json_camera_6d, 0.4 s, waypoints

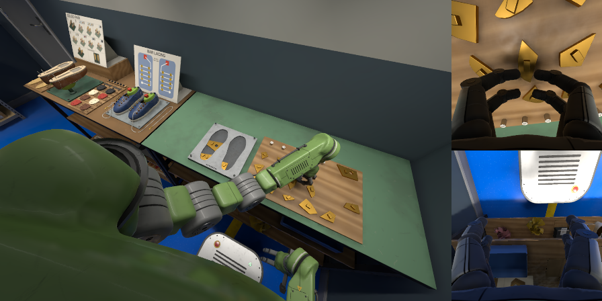R 240 506 680, 0 58 81, -89 -37 26, 126, tips 18 -74 147, 18 74 147, -18 74 147, -18 -74 147. L 341 125 730, 3 55 84, -76 -53 38, 19, tips 18 17 131, 18 -17 131, -18 -17 131, -18 17 131. Base. Head 27 54. Camera 1533, 0 -58 -81
{"right": {"position": [0.240, 0.506, 0.680], "rotation": [-0.456, 0.724, -0.518, -0.890, -0.371, 0.264], "gripper": 0.126, "thumb": [0.018, -0.074, 0.147], "index": [0.018, 0.074, 0.147], "middle": [-0.018, 0.074, 0.147], "ring": [-0.018, -0.074, 0.147]}, "left": {"position": [0.341, 0.125, 0.730], "rotation": [-0.652, 0.646, -0.397, -0.758, -0.532, 0.378], "gripper": 0.019, "thumb": [0.018, 0.017, 0.131], "index": [0.018, -0.017, 0.131], "middle": [-0.018, -0.017, 0.131], "ring": [-0.018, 0.017, 0.131]}, "base": [0.000, 0.000, 0.000], "head": [0.473, 0.951]}

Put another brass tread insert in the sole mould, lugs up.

{"right": {"position": [0.240, 0.506, 0.680], "rotation": [-0.456, 0.725, -0.517, -0.890, -0.370, 0.265], "gripper": 0.126, "thumb": [0.018, -0.074, 0.147], "index": [0.018, 0.074, 0.147], "middle": [-0.018, 0.074, 0.147], "ring": [-0.018, -0.074, 0.147]}, "left": {"position": [0.342, 0.140, 0.750], "rotation": [-0.660, 0.641, -0.392, -0.750, -0.536, 0.387], "gripper": 0.009, "thumb": [0.018, 0.011, 0.131], "index": [0.018, -0.012, 0.131], "middle": [-0.018, -0.012, 0.131], "ring": [-0.018, 0.012, 0.131]}, "base": [0.000, 0.000, 0.000], "head": [0.473, 0.951]}
